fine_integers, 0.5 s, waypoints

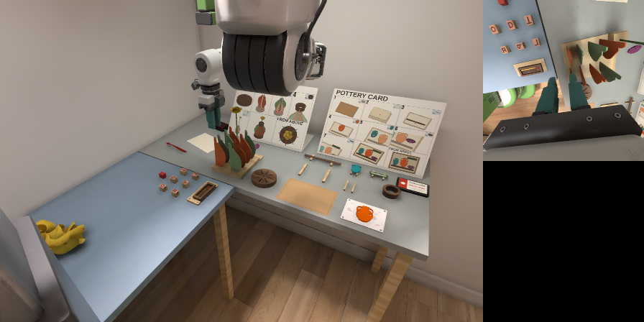R 564 449 1030, 0 0 -100, 98 22 0, 23. Base. Camera 10 -271 1452, 58 60 -55, 71 -71 -4
56361,44939,102989,19656,24466,-20,2259,0,0,0

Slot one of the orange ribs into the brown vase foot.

58132,45411,95526,19436,24638,-13,2259,17,7,2
